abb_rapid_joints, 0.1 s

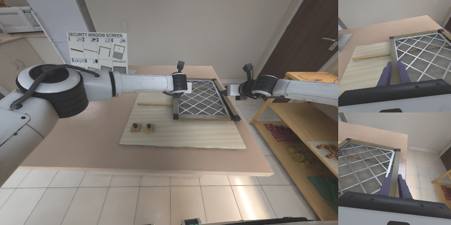R joints 103 62 -118 98 -133 39 66, 656 -371 938, 76 -4 -64, -5 -100 0, 23. L joints 95 -5 -109 64 -129 58 82, 686 -89 946, 76 -9 -64, -12 -99 -1, 23. Torso joints 344. Base. Head -5 45. Camera 151 -7 1315, 70 -6 -71, -9 -100 0
T_ROB_R: MoveAbsJ [102.9,61.7,-118.4,98.0,-133.2,38.9,65.5], vmax, fine, tool0;
T_ROB_R: g_MoveTo 23.1;
T_ROB_L: MoveAbsJ [94.7,-5.5,-109.0,63.8,-128.8,57.6,82.2], vmax, fine, tool0;
T_ROB_L: g_MoveTo 23.0;
Set_torso [343.7];
Set_base [0.0,0.0,0.0];
Set_head [-5.0,45.0];

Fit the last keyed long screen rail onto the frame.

T_ROB_R: MoveAbsJ [103.1,61.7,-118.2,98.5,-133.2,39.4,65.8], vmax, fine, tool0;
T_ROB_R: g_MoveTo 0.0;
T_ROB_L: MoveAbsJ [94.8,-5.3,-109.0,64.2,-129.0,57.6,82.5], vmax, fine, tool0;
T_ROB_L: g_MoveTo 0.2;
Set_head [-4.8,45.0];
